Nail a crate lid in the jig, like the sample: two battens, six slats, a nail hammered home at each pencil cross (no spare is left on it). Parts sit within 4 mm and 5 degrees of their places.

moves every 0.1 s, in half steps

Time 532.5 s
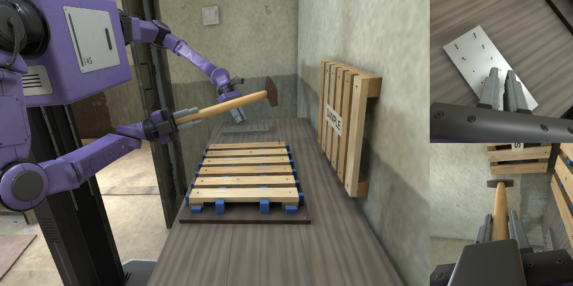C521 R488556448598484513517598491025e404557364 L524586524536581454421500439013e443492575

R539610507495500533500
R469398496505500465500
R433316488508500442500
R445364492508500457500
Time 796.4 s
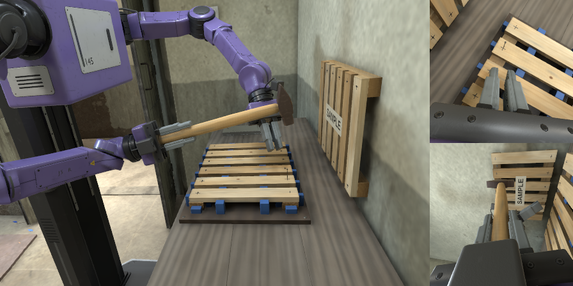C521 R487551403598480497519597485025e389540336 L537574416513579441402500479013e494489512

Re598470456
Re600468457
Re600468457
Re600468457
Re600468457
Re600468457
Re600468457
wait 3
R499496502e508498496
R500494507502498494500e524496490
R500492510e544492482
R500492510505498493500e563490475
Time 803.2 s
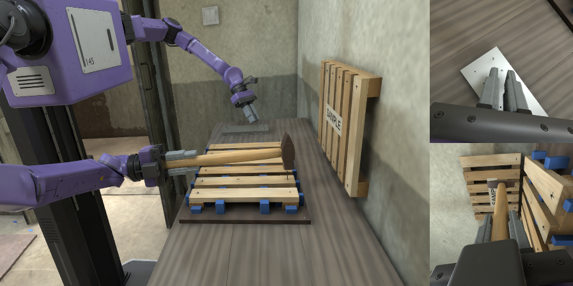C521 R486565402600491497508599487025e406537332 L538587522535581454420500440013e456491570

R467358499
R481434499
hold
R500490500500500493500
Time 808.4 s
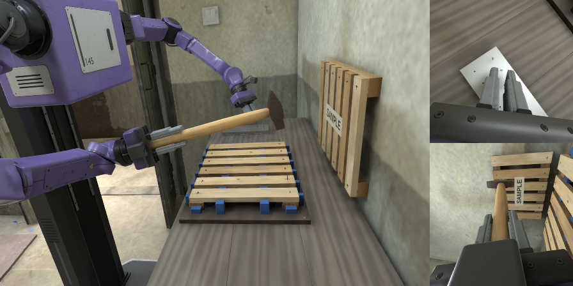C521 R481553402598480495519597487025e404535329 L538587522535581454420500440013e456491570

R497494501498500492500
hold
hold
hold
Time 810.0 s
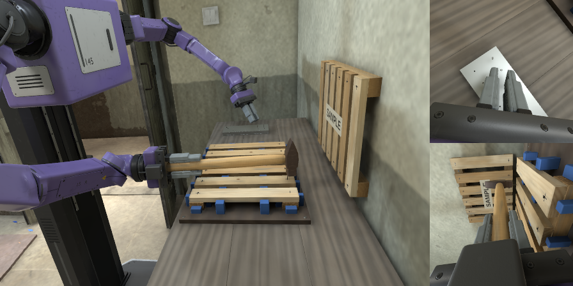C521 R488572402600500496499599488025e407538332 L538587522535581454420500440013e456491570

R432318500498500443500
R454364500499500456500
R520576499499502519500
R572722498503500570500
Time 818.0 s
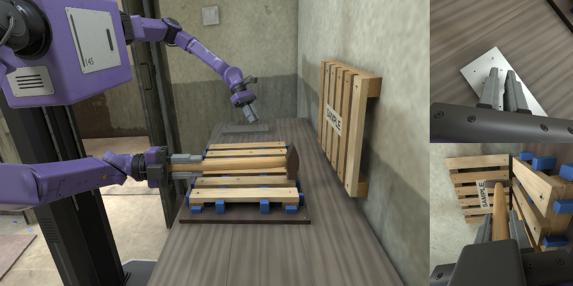C521 R489573402600503496496599487025e407538332 L538587522535581454420500440013e455491570

R427320501498500446500
R450368499499500463500
R521576497502500526500
R574718497503500570500
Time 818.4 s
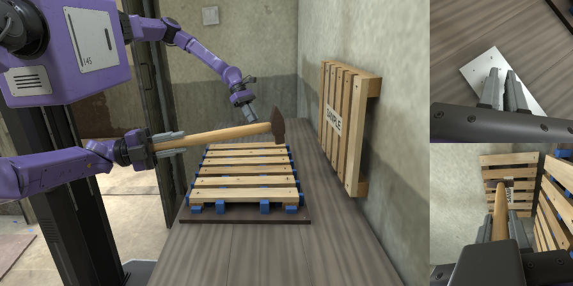C521 R483562402600495497504599487025e403534329 L537586522535581454420500440013e456491570

R542606499502500533500
R468396500499500463500e485488490
R428318502498500446500
R442342499
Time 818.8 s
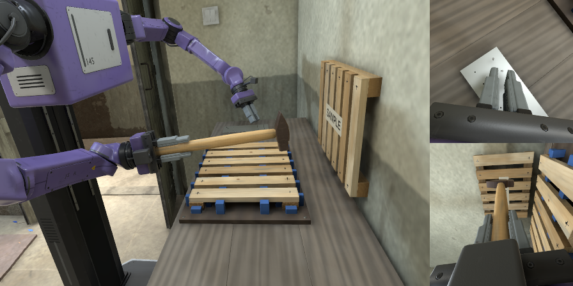C521 R482557402599488497511599487025e404535329 L538587522535581454420500440013e456491570

hold
hold
hold
R500494500500500490500
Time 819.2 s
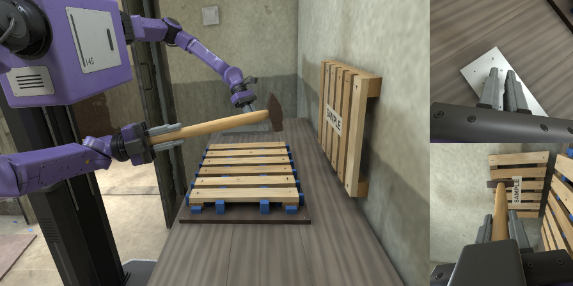C521 R481552402599485496515598487025e403533328 L538587522535581454420500440013e456491570

hold
R496494499500500490500
hold
R502496501500500493500
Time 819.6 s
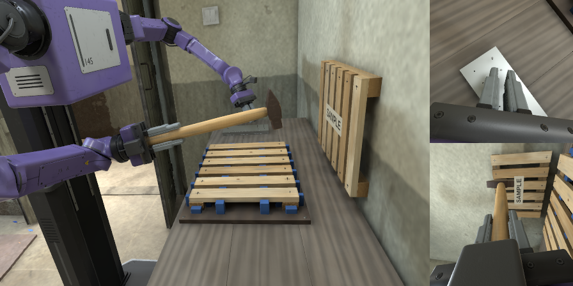C521 R480551402598482496517598487025e403533328 L538587522535581454420500440013e456491570

hold
hold
hold
R550646498501500542500
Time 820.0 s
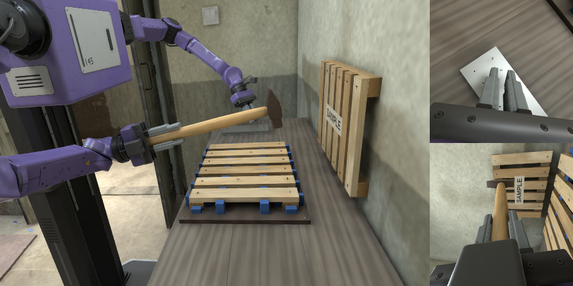C521 R480551402598482496517598487025e403534328 L538587522535581454420500440013e456491570

R582746498501500576500
R541630497501500537500e512520518
R465406498499500466500e481484485
R425322500498500443500
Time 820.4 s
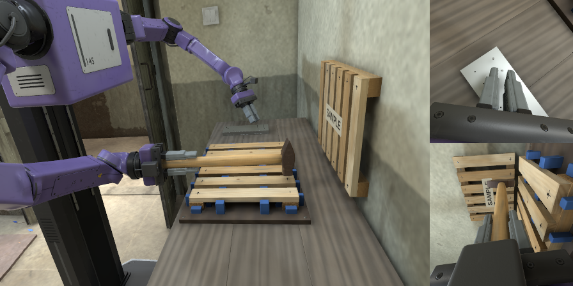C521 R485565402600497497502599487025e405537331 L538587522535582454420500440013e456491570

R450366499499502456500
R523574499501502520500
R579718498503500570500
R542608499502500533500
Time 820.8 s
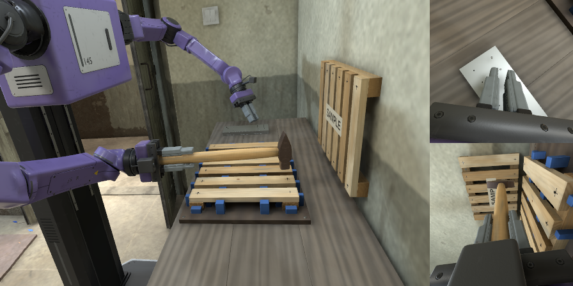C521 R487573402600506496494599487026e405536331 L537587522535581454420500440013e456491570

R467400499499500463500
R424320501498500443500e465470469
R450366499499500456500e477480480
R523574499502500518500e505516513
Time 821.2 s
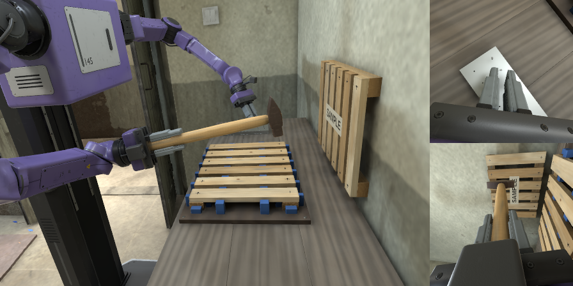C521 R480555402599484496515598487025e403534329 L537586522535581454420500440013e456491570

R580716499503500570500e534534533
R544606499502500536500e514516515
R470396499499500466500e487482484
R424314501498500446500
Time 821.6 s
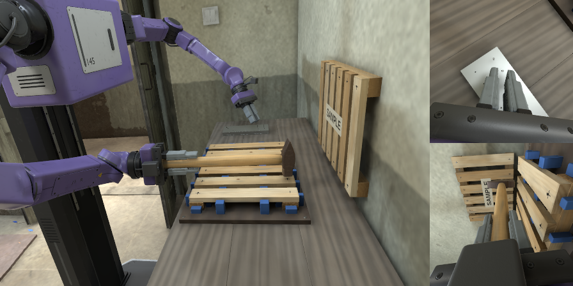C521 R485565402600499497501599487025e405537331 L538587522535582454420500440013e456491570

R445354499499502456500
R520562499500502517500
R579708498503500567500
R544602499501500530500
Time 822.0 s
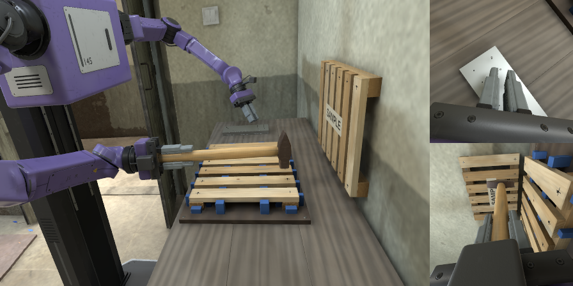C521 R487572402600507496492599488025e404536330 L537587522535581454420500440013e456491570

R467396499500500461500e484484484
R422318500499500441500
R447366500500500454500
R523574499501500520500
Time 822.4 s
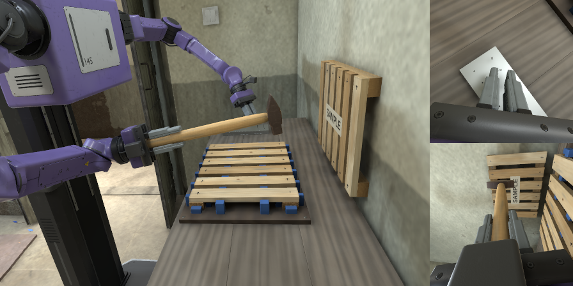C521 R480553402599485496515598487025e402534328 L537586522535581454420500440013e456491570

R580716499503500570500
R544606499500500532500
R467398499500500461500e483486486
R422318500497500440500
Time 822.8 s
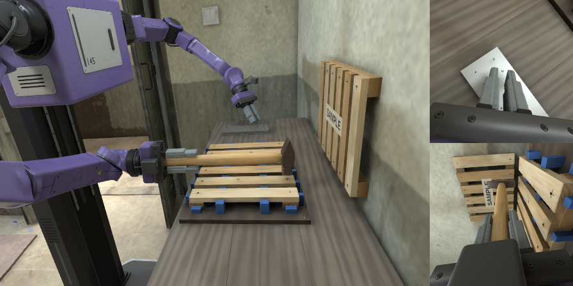C521 R485564402600499497501599488025e405536330 L538587522535582454420500440013e456491570

R447364500498500453500
R523574499499502519500
R580718499503500570500
R544606499502500533500
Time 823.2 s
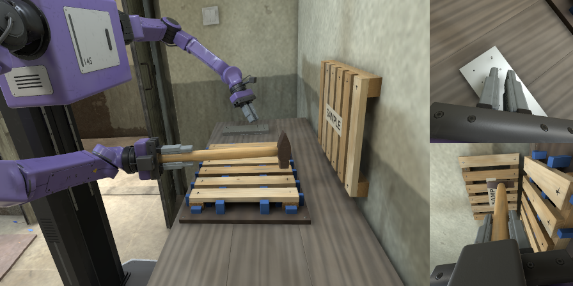C521 R487572402600507496492599487026e404536330 L537587522535581454420500440013e456491570

R467398499500500461500e483486486
R422318500499500441500
R448364498500500454500
R524574500502500518500
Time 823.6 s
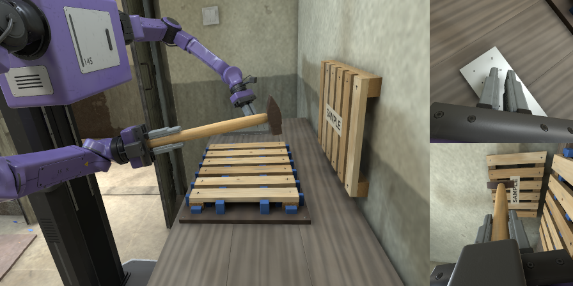C521 R480553402599485496515598487025e402534328 L537586522535581454420500440013e456491570

R583716499503500570500
R544606499500500532500
R467396499497502462500e486486485
R422318500497500440500e466470472
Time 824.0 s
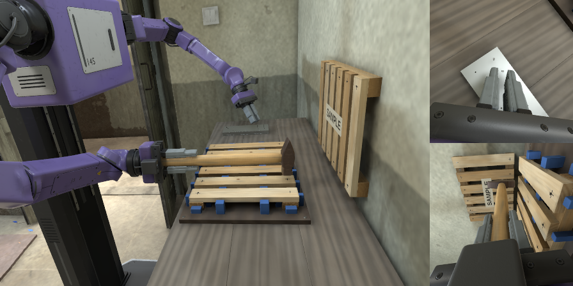C521 R485564402600499497501599487025e405536330 L538587522535582454420500440013e456491570

R438340499e475476480
R470426499500500468500e490492493
hold
R503490499
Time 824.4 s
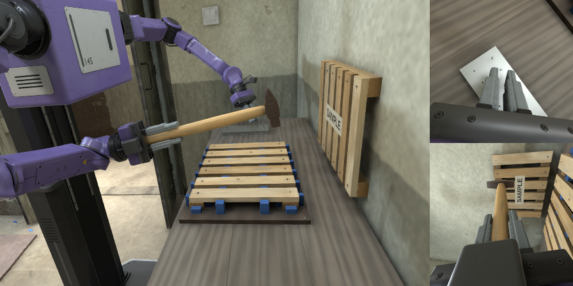C521 R479550402598482497517598487025e402533328 L538587522535581454420500440013e456491570

hold
hold
hold
hold
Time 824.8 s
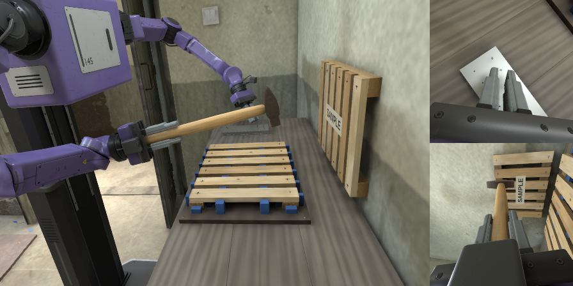C521 R479550402598481497518598487025e402533328 L537587522535581454420500440013e456491570

hold
hold
R500496500
R500496500
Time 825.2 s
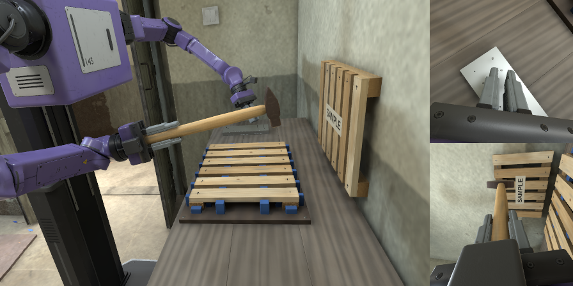C521 R479550402598482497518598487025e402533328 L538587522535581454420500440013e456491570

hold
hold
L485500519
L473500532
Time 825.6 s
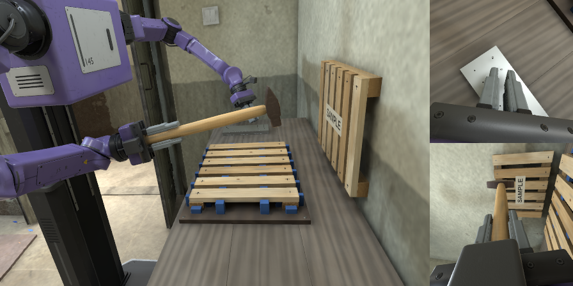C521 R479550402598482497518598487025e402533328 L537587523535581454420500440013e455491570

L472500534
hold
hold
hold
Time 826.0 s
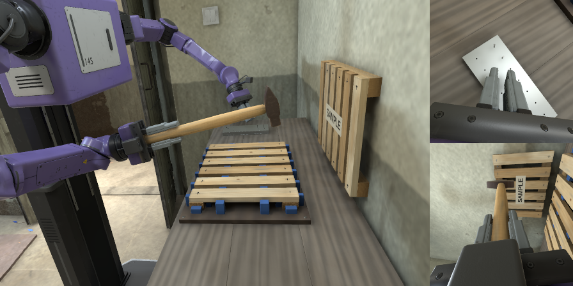C521 R479550402598482497518598487025e402533328 L534587527535581454420500440013e451491572

L500500500
hold
hold
hold
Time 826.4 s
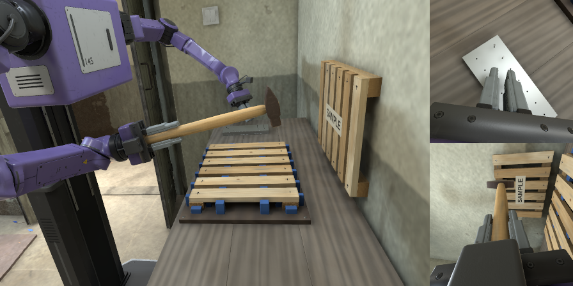C521 R479550402598482497518598487025e402533328 L534587527535581454420500440013e451491572

hold
L521494487
L543492476
L557494466
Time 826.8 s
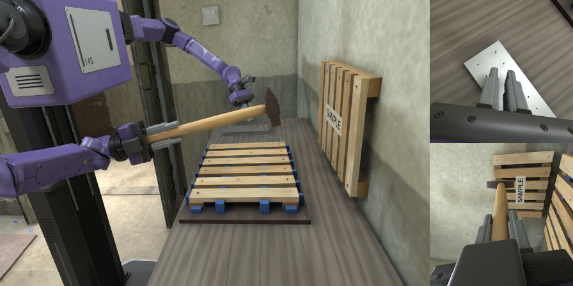C521 R479550402598482497518598487025e402533328 L538586525535581454420500440013e453491571

L557502469
L540504477
L522504486
hold
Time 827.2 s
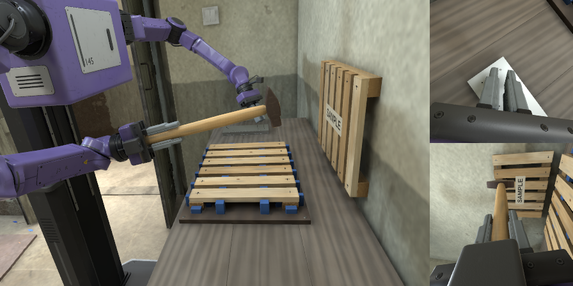C521 R479550402598482497518598487025e402533328 L544587521535582454420500440013e461491567

hold
hold
hold
L504518498505500503500
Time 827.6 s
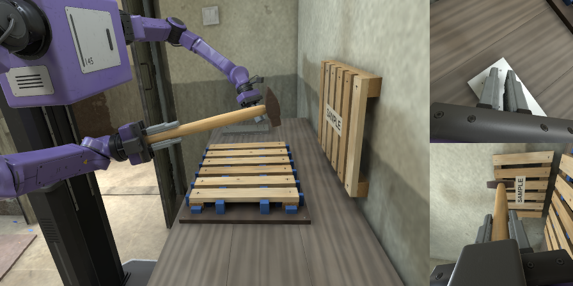C521 R479550402598482497518598487025e402533328 L544587521535581454420500440013e461491567

L506534495510500507500
L506538495510500507500
L504530498
L500518500
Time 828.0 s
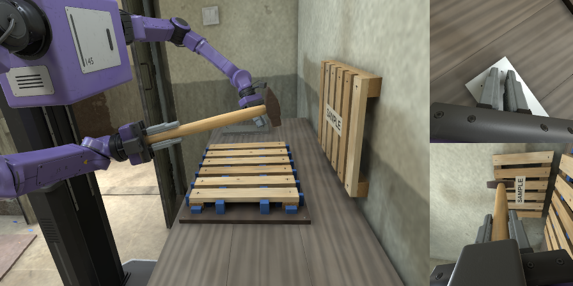C521 R479550402598482497518598487025e402533328 L545592520532585457420500440013e465492564

hold
hold
hold
L500500500500500500495
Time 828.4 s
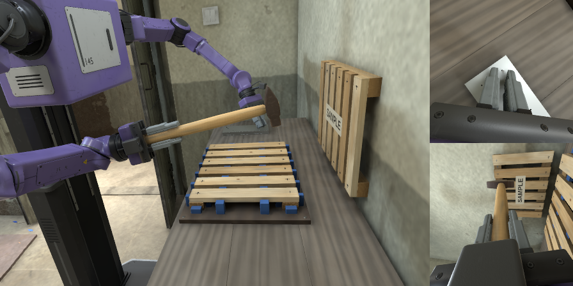C521 R479550402598482497518598487025e402533328 L545593521532585458420500440013e466493564

hold
hold
L500500500500500500497
hold
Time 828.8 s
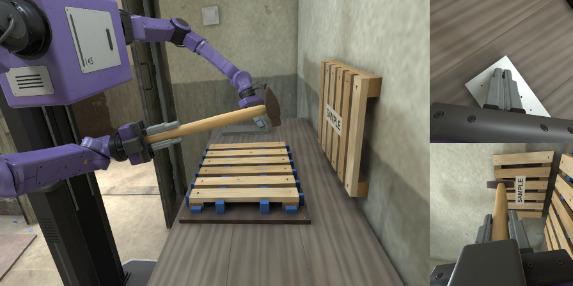C521 R479550402598482497518598487025e402533328 L545593521532585458420500440002e466493564

hold
hold
hold
L498500499500500500511
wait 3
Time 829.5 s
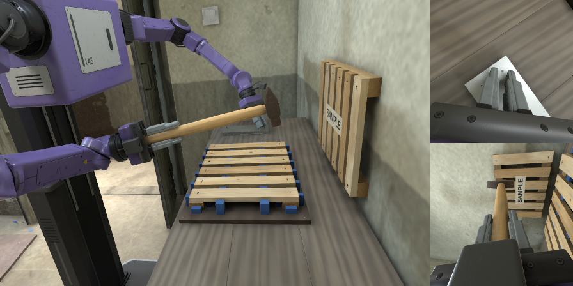C521 R479550402598482497518598487025e402533328 L545593520532585458420500440013e466492564

hold
L499500497
hold
hold
hold
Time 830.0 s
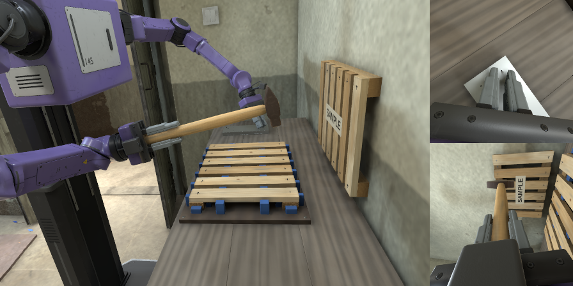C521 R479550402598482497518598487025e402533328 L545593520532585458420500440013e466492564

L500500500500500500495
hold
L500500500500500500497
L500500500500500500497
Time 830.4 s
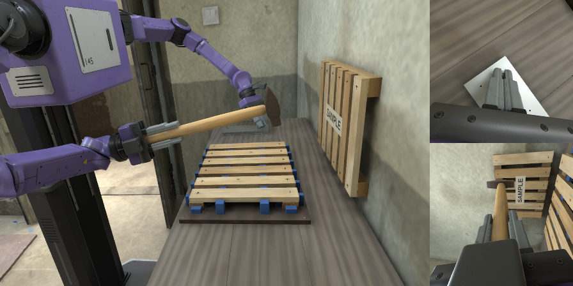C521 R479550402598482497518598487025e402533328 L545593520532585458420500440003e466492564

hold
hold
R505510467499494497500 L499494497490500493500
R513524434498488499500 L501486498480500486497
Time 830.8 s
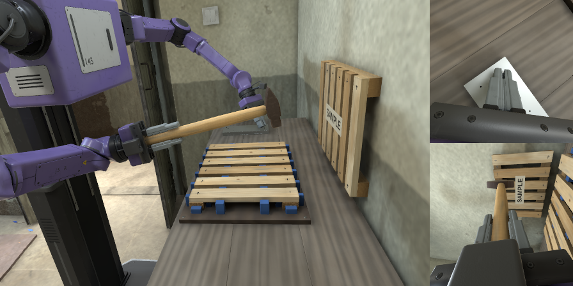C521 R480551400598482498517598487025e402532327 L545593520533583456420500440002e466493564

R519534404497484501500 L500478500480500486500
R522538394499482502500 L500474500486500488500
R522538389499482502500 L505480493490500490504
R521542391499484502500 L507490490488500489500
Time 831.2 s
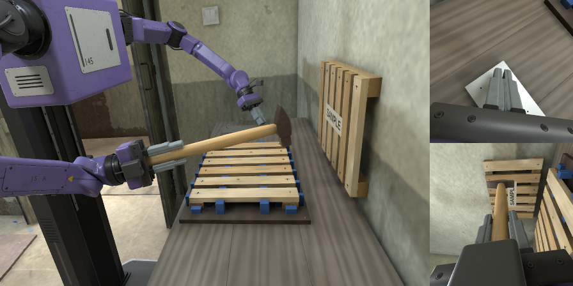C521 R483557384599486509515598488025e400518318 L545589519538577449420500440002e461495567

R519554404499486502500 L507500490
R515562421499488502500 L505508496
R511550449 L503520499
R505528472 L500532500498500499500
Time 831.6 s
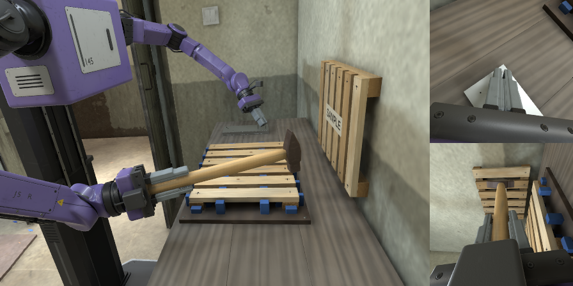C521 R485566372598489516513598488025e399511315 L546590518541574446420500440002e461497567

L498530499
L496520502
L498474499502500501504
L498428492502500501504
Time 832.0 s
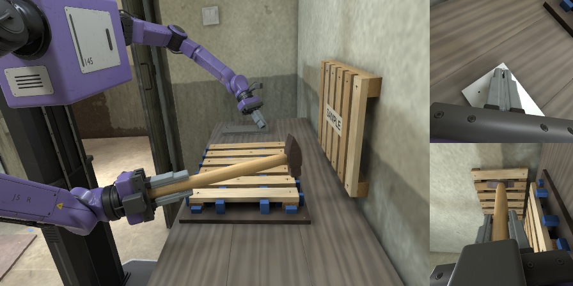C521 R486567371598489516512599488025e400511316 L546591518541574446420500440001e461499566

L499412456502504501500
R497496501502498494500 L491426414502510501500
L490456377502514501490
L490478358502516501500
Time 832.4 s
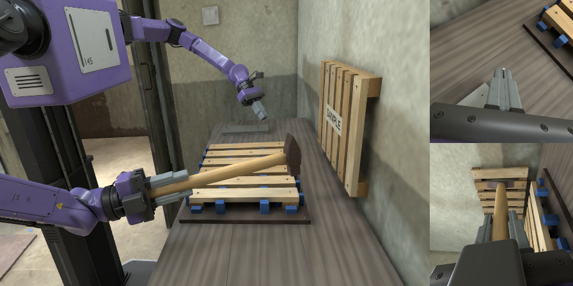C521 R485567371598489517513599489025e400511316 L545580505538574445417500444001e461492567

L492492352502516501500
L489496350502516501500e575478440
L486498350502518501500e580474429
L486496350500518500500
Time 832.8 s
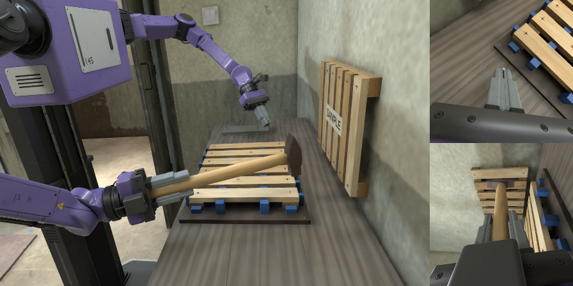C521 R486567371598489517513599489025e400511316 L544579482532575442413500451001e472489558

L487498348500518500500
L489498350502516501500
L489498350502516501500
L488498351502516501500
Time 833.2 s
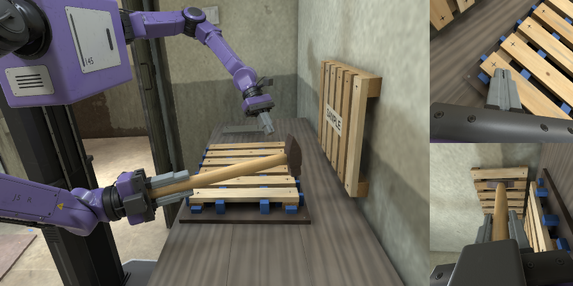C521 R486567371598489517513599489025e400511316 L542579458526576440409500460001e484486544

L486498350502516501500
L486498350503516499500e546496383
R500496500 L487498348501516498500e538500381
L489498350500518500500e529512379
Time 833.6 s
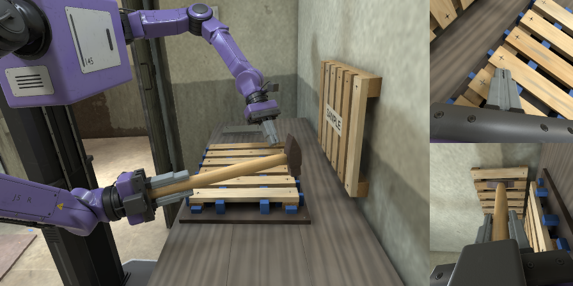C521 R486567371598489517513599489025e400511316 L540579434521576439405500468001e492486526

L489498350500518500500e522518382
Re499508502 L488498351502516501500e513530385
L486496350502516501500e504536384
L488498351500516500500
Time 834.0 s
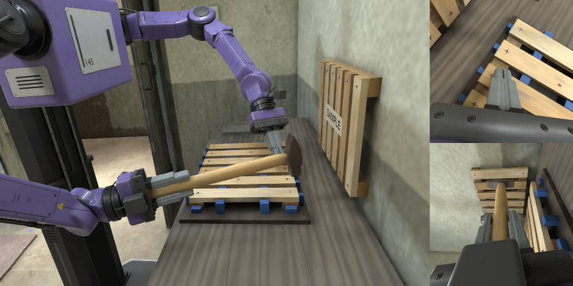C521 R486567371598489517513599489025e399511315 L539579411514577438403500477001e494490507

L490512358500514500500
L491526371500512500500
L494526409500508500500
hold
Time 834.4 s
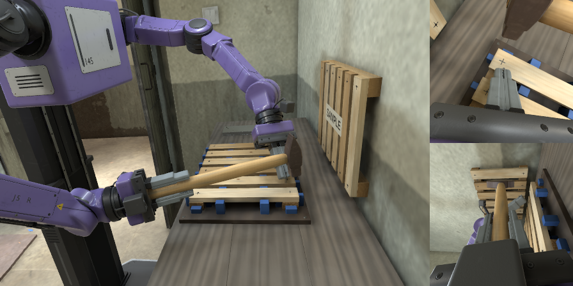C521 R486568371598489517513599489025e399511316 L537582391510577437401499484001e491500489

hold
hold
hold
L500500500
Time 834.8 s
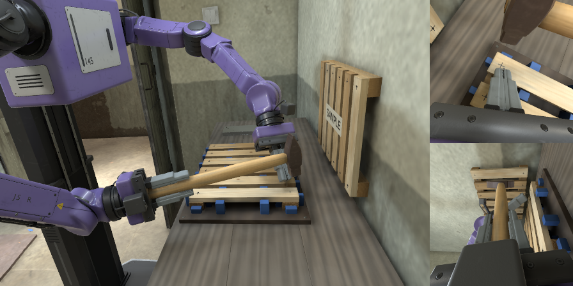C521 R486567371598489517513599489025e399511316 L537583390510577437401499484001e491501487

hold
hold
L502502487501500498500
L504504476
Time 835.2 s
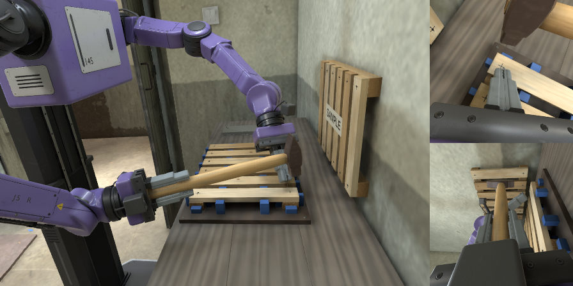C521 R486567371598489517513599489025e399511316 L538583389510577437401500484001e490502486

L505506475
L504508483
L502508494
L500510500
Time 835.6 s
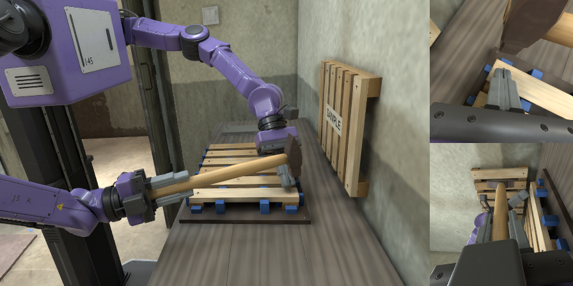C521 R486568371598489517513599489025e399511316 L538584387510577438401500484001e488504482

L499508502
hold
hold
hold
R499486516496500499500
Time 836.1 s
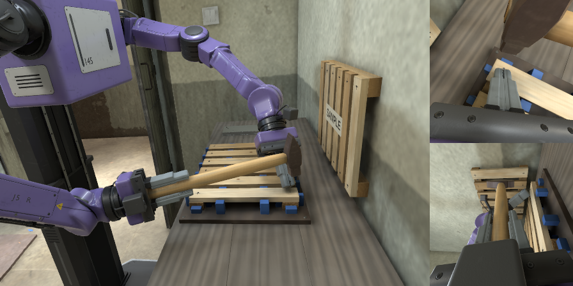C521 R485567371598489517513599489025e399511316 L538585387511577437401500484001e488505482

R497478529493500503500
R497478529492500502500
R498484521
hold
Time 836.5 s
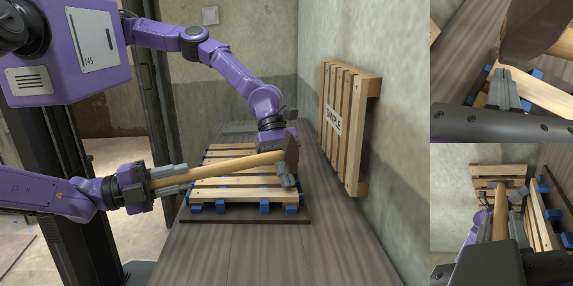C521 R485565375598493517509598485025e399510315 L538585387511577437401500484001e488505482

hold
hold
hold
R504484501501500503500
R506474499500500507500
